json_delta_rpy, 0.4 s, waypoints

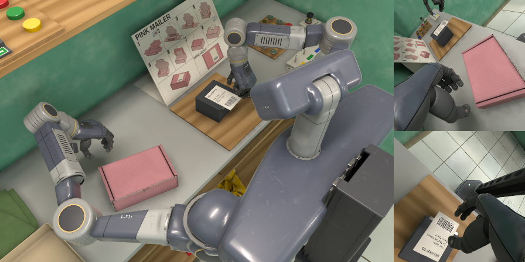R 431 -313 163, 43 5 -90, -90 -11 -43, 42, tips 15 18 125, 24 75 126, 6 75 125, -10 41 66, -21 39 60. L 569 180 157, 1 3 -100, 20 98 3, 39, tips 15 -20 124, 21 -74 126, 4 -74 126, -12 -75 122, -27 -76 109. Base. Camera -130 490 1117, 43 -46 -78, -74 -68 -1

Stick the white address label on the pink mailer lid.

{"right": {"position": {"x": 1.1, "y": 0.1, "z": -62.9}, "rotation": {"roll": 1.4, "pitch": -8.5, "yaw": -0.6}, "thumb": {"thumb_x": 0.1, "thumb_y": 0.1, "thumb_z": 0.0}, "middle": {"middle_x": 0.0, "middle_y": -0.5, "middle_z": 0.5}, "little": {"little_x": 0.3, "little_y": 0.0, "little_z": 0.1}}, "left": {"position": {"x": 0.0, "y": -0.4, "z": 0.6}, "thumb": {"thumb_x": 0.1, "thumb_y": 0.1, "thumb_z": 0.0}, "index": {"index_x": -0.1, "index_y": 0.6, "index_z": 0.0}, "middle": {"middle_x": 0.0, "middle_y": -0.2, "middle_z": 0.0}, "ring": {"ring_x": 0.0, "ring_y": 0.1, "ring_z": 0.0}}}
